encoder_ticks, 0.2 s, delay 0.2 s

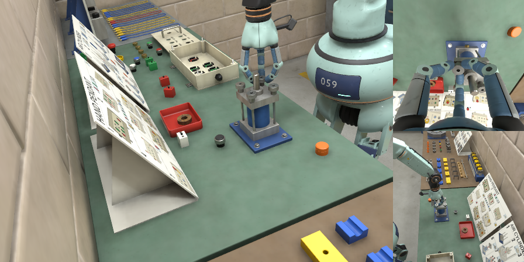R joints 8 14 122 1 39 -45, 394 -54 148, 0 0 -100, 80 60 0, 19, tips 0 -18 146, 16 6 146, -15 12 146. Torso joints 313. Base. Camera 1046 455 546, -52 -65 -55, -71 69 -15
2138,2212,3431,2062,2493,1532,19,0,-18,146,16,6,146,-15,12,146,313,0,0,2048

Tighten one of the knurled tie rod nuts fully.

2138,2214,3428,2059,2494,2059,3,0,-3,139,-5,2,136,0,-5,136,313,0,0,2048
